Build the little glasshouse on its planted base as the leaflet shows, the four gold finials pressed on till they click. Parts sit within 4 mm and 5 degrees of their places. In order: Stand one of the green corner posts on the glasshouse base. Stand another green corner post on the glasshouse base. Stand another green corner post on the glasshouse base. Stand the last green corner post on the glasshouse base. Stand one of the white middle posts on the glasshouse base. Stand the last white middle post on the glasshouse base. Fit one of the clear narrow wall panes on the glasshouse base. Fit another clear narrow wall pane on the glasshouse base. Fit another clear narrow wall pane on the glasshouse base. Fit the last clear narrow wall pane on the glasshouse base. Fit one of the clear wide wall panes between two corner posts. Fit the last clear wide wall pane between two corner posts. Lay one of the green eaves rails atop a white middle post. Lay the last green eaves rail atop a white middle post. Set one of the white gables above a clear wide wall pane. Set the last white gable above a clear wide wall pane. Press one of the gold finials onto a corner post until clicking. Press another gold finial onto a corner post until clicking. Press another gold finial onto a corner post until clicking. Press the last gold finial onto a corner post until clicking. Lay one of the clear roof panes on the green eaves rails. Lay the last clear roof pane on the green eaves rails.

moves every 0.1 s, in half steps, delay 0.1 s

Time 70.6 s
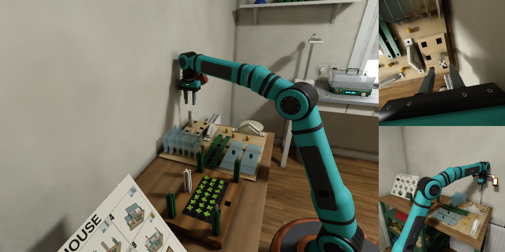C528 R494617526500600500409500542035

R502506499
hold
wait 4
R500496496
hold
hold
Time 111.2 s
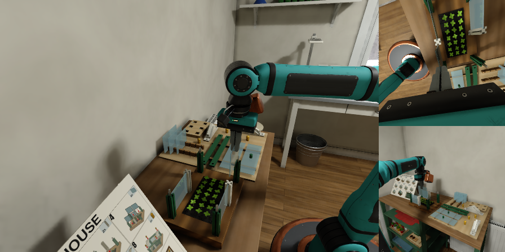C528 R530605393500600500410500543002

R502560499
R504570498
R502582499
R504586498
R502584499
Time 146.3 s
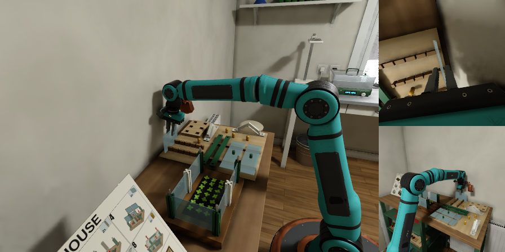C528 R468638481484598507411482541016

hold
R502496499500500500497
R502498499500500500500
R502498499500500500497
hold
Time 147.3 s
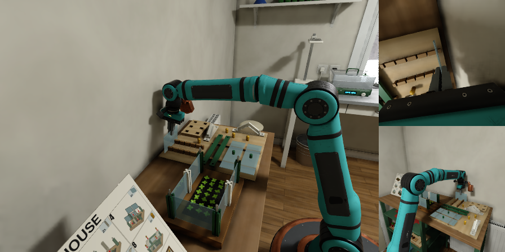C528 R469638481485599506411484542003

R500468500503500505507
R499456498503500505500
R503452497
R506456493503496501500
R526456479504482498500
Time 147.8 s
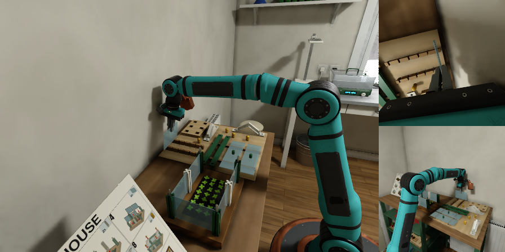C528 R469632481484598507411483542003

R546456461505470496500
R566456447504458494500
R573460440503454492500
R575460439504452492500
R573462437504452491500
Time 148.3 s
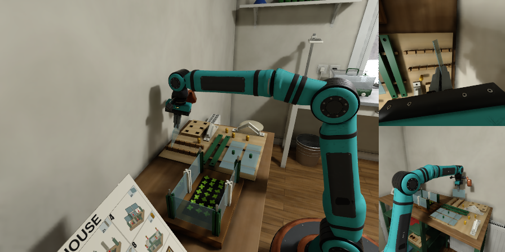C528 R479624473485599506403485519002

R572460435505452491500
R569460434503452492500
R567460433504452492500
R564460432502450492500
R563460430503450492500
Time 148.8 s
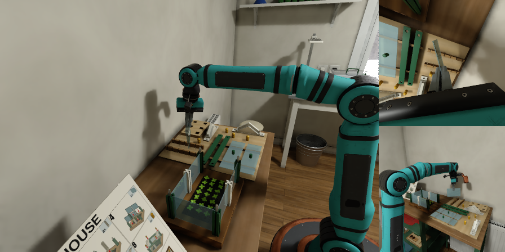C528 R493617460489599505402490485002

R561460427501450492500
R557460425502452492500
R556458423500452494500
R552460422500452494500
R551460420499452493500
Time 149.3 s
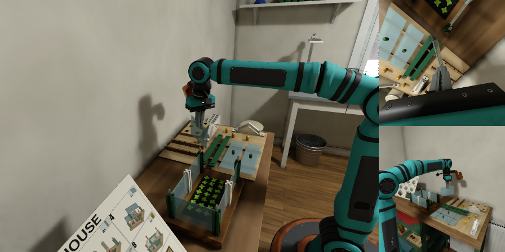C528 R504609445493600503413496451002

R549460418499452493500
R546460416499450494500
R543460415499450494500
R542460414497452495500
R540462415497454494500
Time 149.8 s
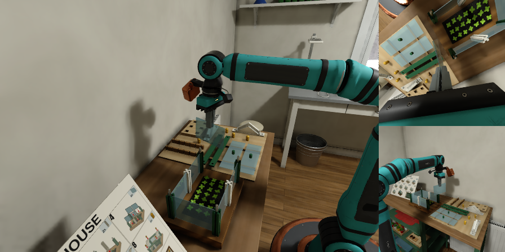C528 R514601428497600502435499424002

R539468421498456494500
R530484439498466497500
R521502461499478498500
R510510481497490499500
hold
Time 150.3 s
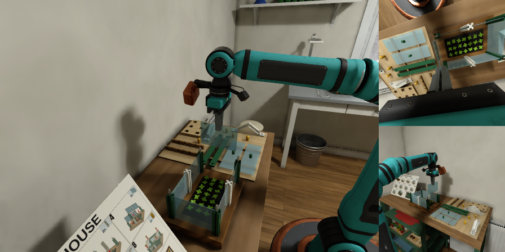C528 R520598415500600500456500410002

hold
hold
R502508499
R502520499500498500500
R501534497
R502544499
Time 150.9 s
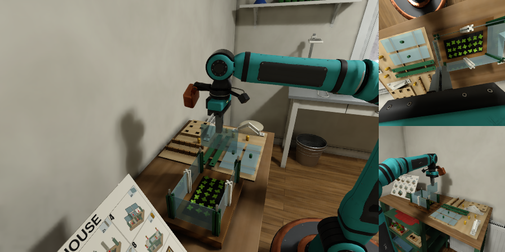C528 R520600415500600499457499410002

R502548499
R504552498
R502560499
R504570498
R502580499500500500500
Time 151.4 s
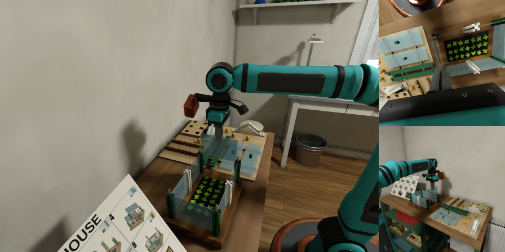C528 R520610414500600499457500410003

R502586499
R502586499
R502580499
R502558499
R502536499
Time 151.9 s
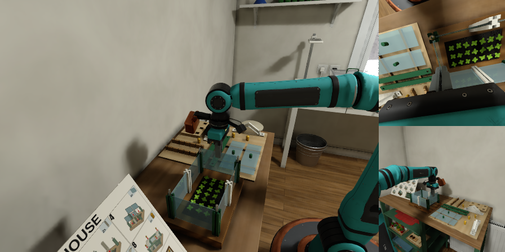C528 R520627415501600499457500410002

R502516499500500500500
hold
hold
R502498499
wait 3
R502498499500500500512
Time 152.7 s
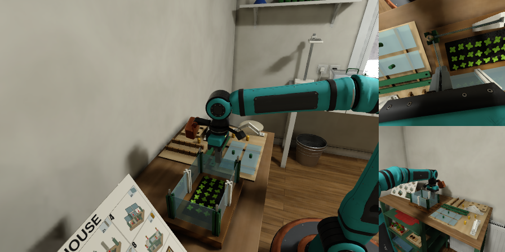C528 R520632415501600500457500410002

hold
hold
R502490499
R502478499
R504454503500496500500
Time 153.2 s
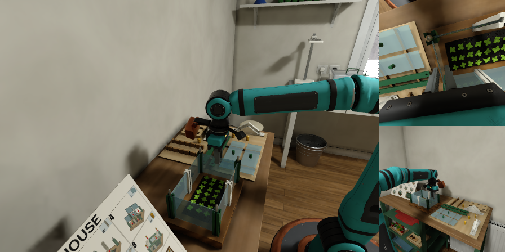C528 R520632414501600500457500410014

R504434509500490500506
R506438523500478500500
R508458538500466500504
R511484547500456500500
R512498553500452500504
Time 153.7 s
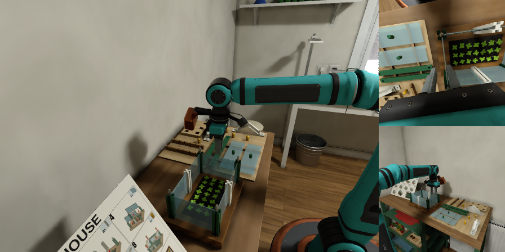C528 R521622418501600500469500405025

R513504553500452500500
R513504552500452500503
R513506553500452502500
R514504553500450502500
R512506552500450502500
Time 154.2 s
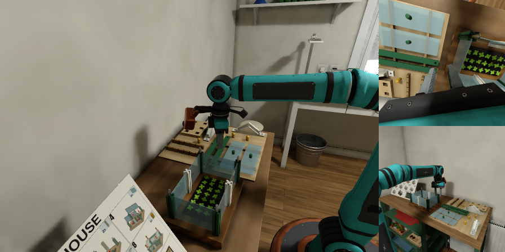C528 R523623429500600500503500400032

R512506553500450500504
R511506552500452500500
R513506552500452500500
R511504553500452500500
R512506554500450500500
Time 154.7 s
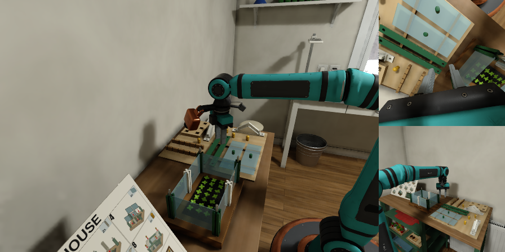C528 R525624440500600499538499407036

R511506553502450501500
R513506552502450501503
R513504551502452501500
R512504551500452500500
R511506552500452500500
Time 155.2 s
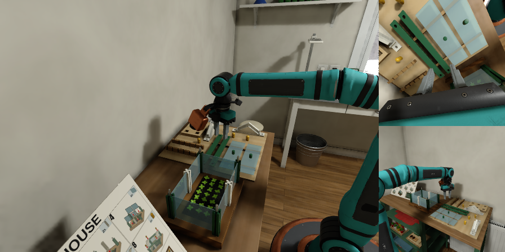C528 R527626451500600500567500426039

R512508554500450500500
R513520550500452500500
R511534547500456500500
R509542532502468499500
R507542519502480499500
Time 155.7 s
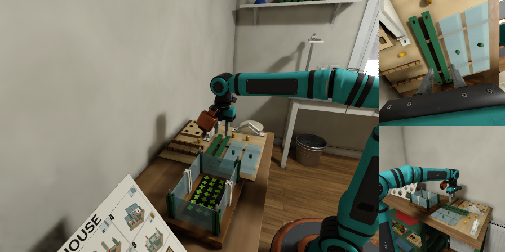C528 R529630461500600499588500453039

R504530507
hold
hold
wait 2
R500510500
R501526502501502502500
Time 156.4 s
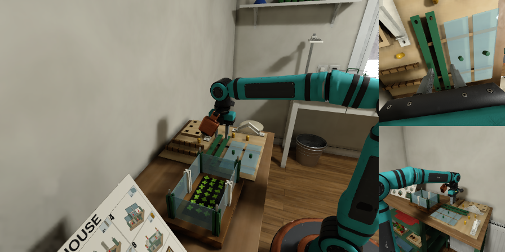C528 R530635463500600500591500458039

R501552502
R501572502
R500578500
R500574500
R502554499
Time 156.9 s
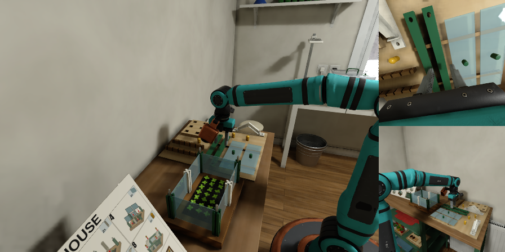C528 R529646464500600500590500457039

R502536499
R502518499
R502514499500500500461
hold
hold
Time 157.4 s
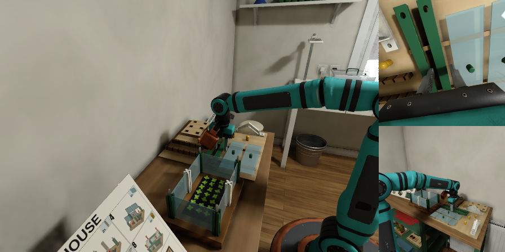C528 R529652464498600501590502457039

hold
R502504499
R502492499
R502474499
R502440499
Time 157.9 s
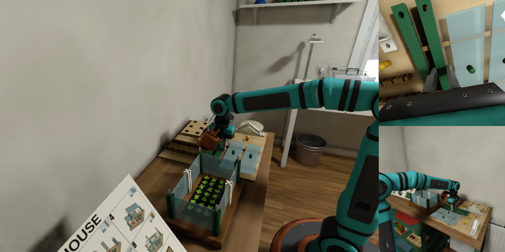C528 R529653464499600500590501457023

R503402496
R502372495
R499360489
R492364469
R485378441
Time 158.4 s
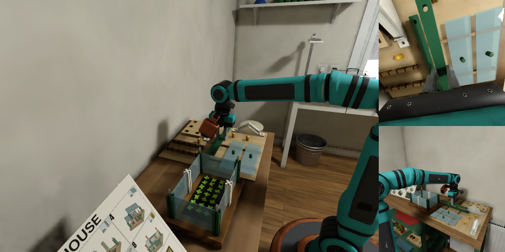C528 R529635463499600500590501457023

R475412406
R465446379
R456474364
R448486361497500499500
R440490363
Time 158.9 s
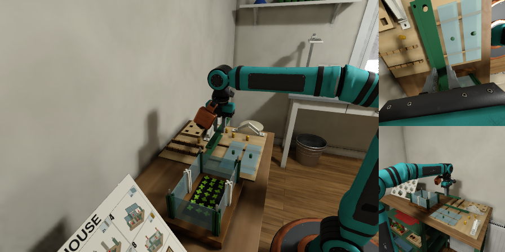C528 R524618446500600501590501457023

R433490368
R426492371
R421492374
R413492377
R410492383
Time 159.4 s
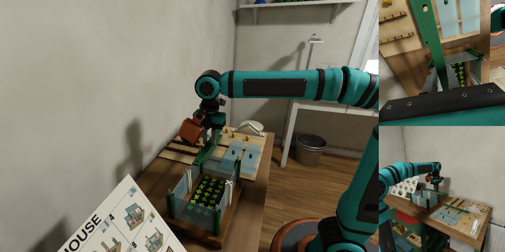C528 R510616419500600500590500457023

R408494393
R414498406
R436508431
R460518457
R484518481
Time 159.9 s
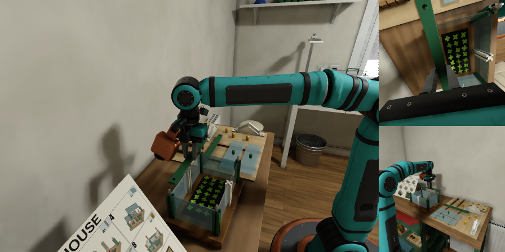C528 R492615398500600500590500457023

hold
hold
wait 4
R501498502
R502498504
hold
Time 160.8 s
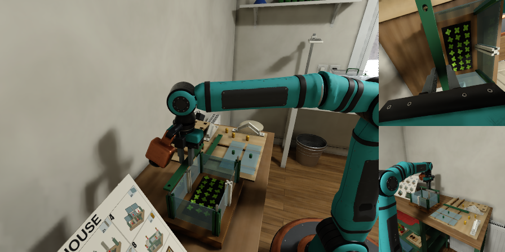C528 R490618395500600500590500457023

hold
hold
hold
R504500505
R505506511502502499500
R505514511
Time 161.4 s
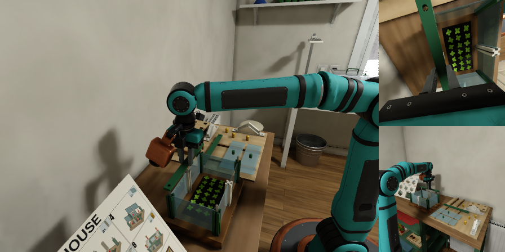C528 R490618396500600500590500457023

R503520507
R503526501
R503534501
R502540499
R500542500499500498500
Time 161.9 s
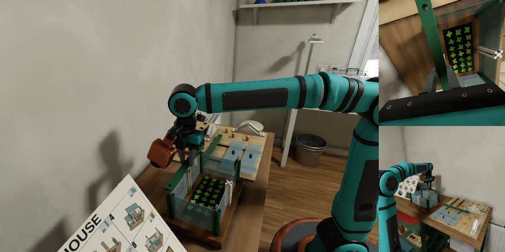C528 R491620397499600500590501457024

hold
hold
hold
hold
R502522499
R502514499
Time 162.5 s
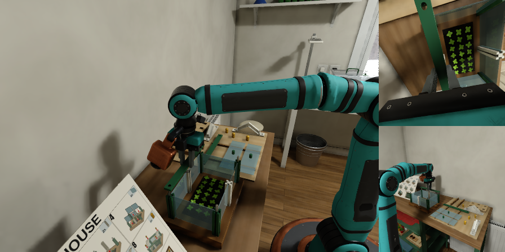C528 R490621397500600500590500457023

R502504499
R502494499
R501488497
R501486493500500500500
R501486493
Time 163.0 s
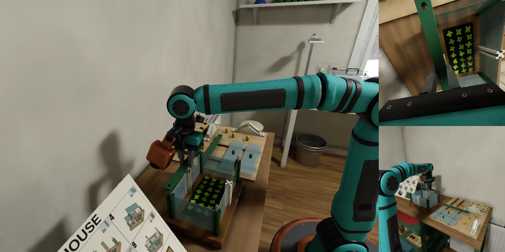C528 R490621397500600500590500457023

hold
hold
hold
R503502501498500501500
R503508501
R503516501
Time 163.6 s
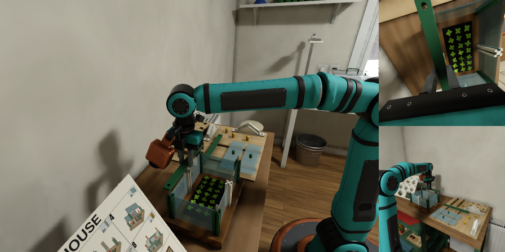C528 R490620396500600499590500457023

R503522501
R503526501
R503528501
R502522499
R502516499
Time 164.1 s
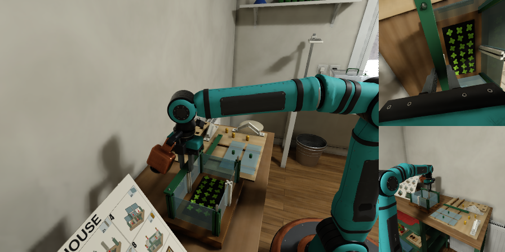C528 R490625396500600499590499457023

hold
hold
R503498501
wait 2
R503498501500500500513
hold
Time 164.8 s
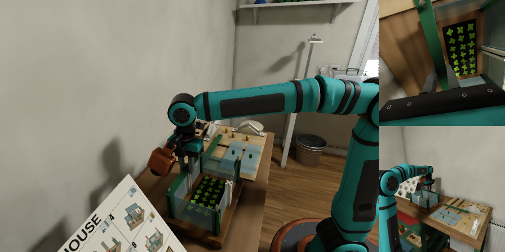C528 R490627396500600499590500457023

hold
hold
R502490499
R502478499
R505454506
R509428518
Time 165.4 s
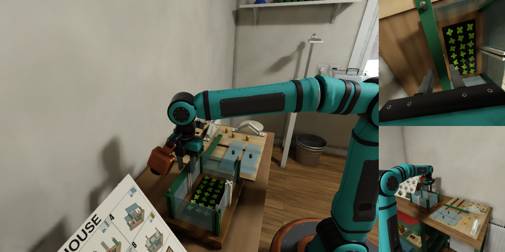C528 R490626396500600499590499457036

R519422544
R533440577
R548470608
R557494628
R558508634
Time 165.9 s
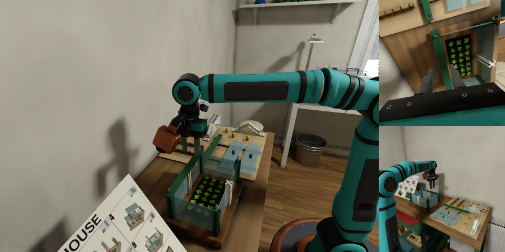C528 R495615409500600499590499457036

R559514636
R558518637503498501500
R559516636
R559518636503498501503
R558516634
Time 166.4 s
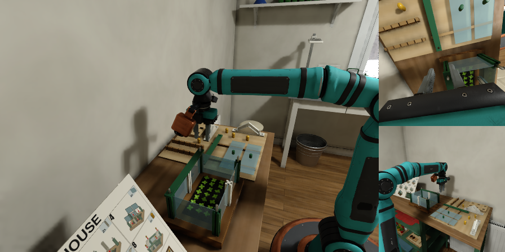C528 R507618437500600499591500457036

R557520634
R558526632
R551544617502500499503
R542568593
R527578560
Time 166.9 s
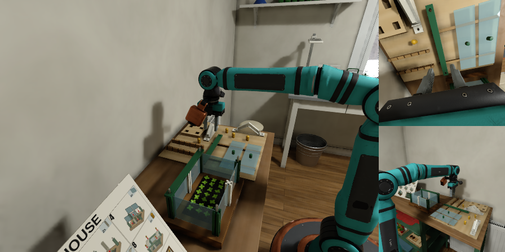C528 R518624463499600499591500458039

R515570533
R508548512
R504524503
hold
hold
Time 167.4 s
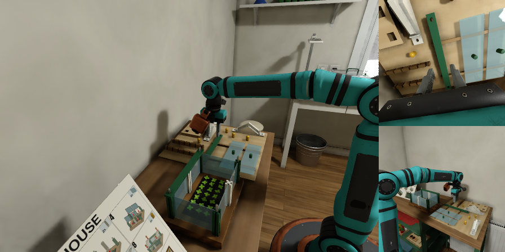C528 R520635469500600499591500458039

hold
hold
hold
R501498497
R500498496
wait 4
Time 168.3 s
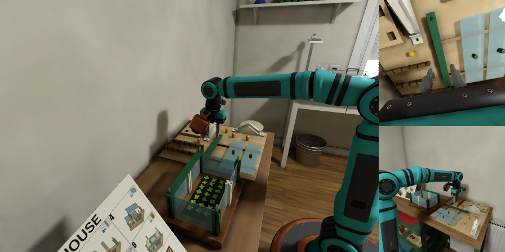C528 R520635469500600500591500458039

R501510497
R501526497
R501550497
R501570497
R501576497
R501572497
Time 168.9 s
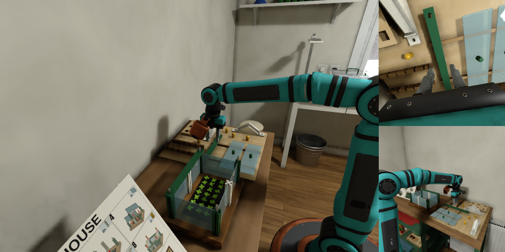C528 R520644468500600500591500458039

R502552499
R502536499
R502518499
hold
hold
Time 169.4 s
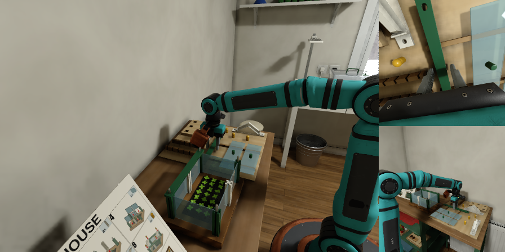C528 R520654468500600500591500458039

R502498499502500499461
hold
hold
R501498497
R501496497
R501486497
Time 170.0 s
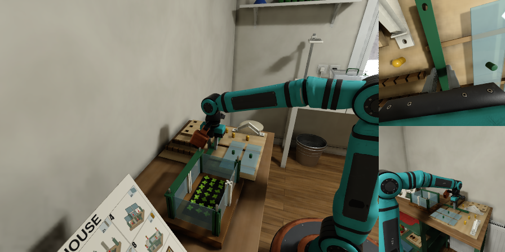C528 R520654468500600500591500458023

R502470499
R502440499
R502412499
R501384497
R501368497
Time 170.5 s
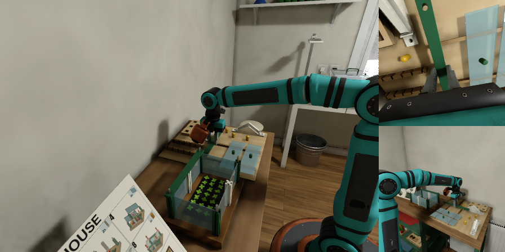C528 R520644468500600500591500458023

R501360493
R502362486
R503376459
R504398428
R506434394
